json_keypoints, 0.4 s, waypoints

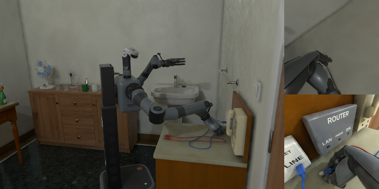R 600 -445 15, 59 24 -77, 11 -97 -22, 13, tips 17 26 124, 25 66 125, 6 44 75, -13 40 67. L 542 121 446, 58 -81 10, -81 -58 5, 96, tips 17 13 122, 29 -106 123, 6 -107 125, -18 -107 121. Base. Camera -222 -1670 661, 22 94 -26, 97 -23 -3
{"right": {"points": [529.8, -473.8, 107.3, 598.5, -428.7, 18.4, 602.1, -460.4, 11.1], "thumb": [16.5, 25.9, 123.7], "index": [25.3, 66.3, 124.8], "middle": [5.6, 43.8, 75.1], "ring": [-13.1, 40.2, 67.0]}, "left": {"points": [472.8, 217.7, 435.0, 495.2, 87.1, 449.2, 589.7, 154.2, 443.7], "thumb": [16.8, 12.6, 122.0], "index": [29.1, -106.0, 123.5], "middle": [5.6, -106.9, 124.6], "ring": [-18.0, -107.0, 121.0]}, "base": [0.0, 0.0, 0.000]}

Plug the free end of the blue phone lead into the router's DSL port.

{"right": {"points": [528.5, -474.4, 106.0, 597.3, -431.5, 16.5, 600.4, -458.5, 10.2], "thumb": [16.5, 29.9, 123.7], "index": [25.3, 64.4, 124.8], "middle": [5.6, 43.9, 75.3], "ring": [-13.1, 40.2, 67.3]}, "left": {"points": [472.9, 217.8, 434.9, 495.2, 87.2, 449.1, 589.7, 154.2, 443.6]}, "base": [0.1, 0.0, 0.001]}
